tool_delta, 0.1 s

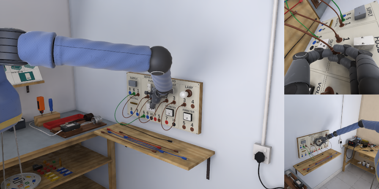R 61 499 1896, -21 44 87, 20 -85 48, 0, tips 0 -9 158, 15 13 160, -15 0 156. Base. Camera 1577, 0 24 97, 100 1 0

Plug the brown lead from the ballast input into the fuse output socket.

R500500500500499501500t500505497i500494498m500498499 B500500500
